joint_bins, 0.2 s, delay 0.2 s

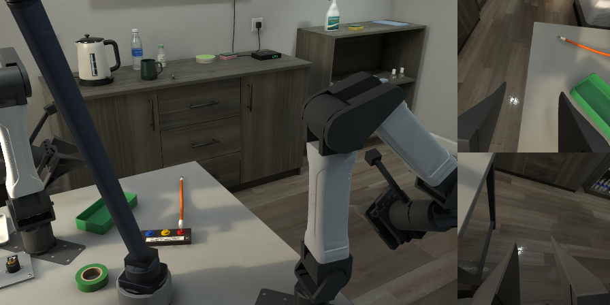R joints -56 -3 136 52 32 52, 299 -361 114, 67 52 -53, 74 -50 45, 48. L joints -55 -3 138 52 33 74, 307 363 107, 65 -54 -54, -69 -72 -10, 75. Camera -524 -352 584, 86 30 -42, 33 -94 -1

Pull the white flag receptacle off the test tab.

152 111 131 128 141 122 163 128 128 128 128 128 128 255
